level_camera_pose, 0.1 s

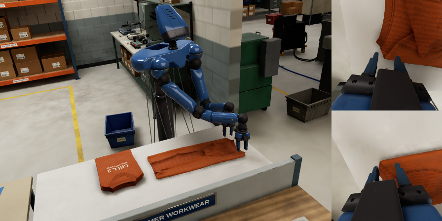R 450 1159 1626, -2 98 -20, -96 -7 -28, 48. L 390 1159 1833, -6 99 -13, -96 -9 -28, 47. Base. Camera 2022, -4 45 89, 100 8 0
R613790657498598480404493472048 L598790708494599487404491472047 B500500500

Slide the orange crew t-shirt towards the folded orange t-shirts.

R613791657 L598791708
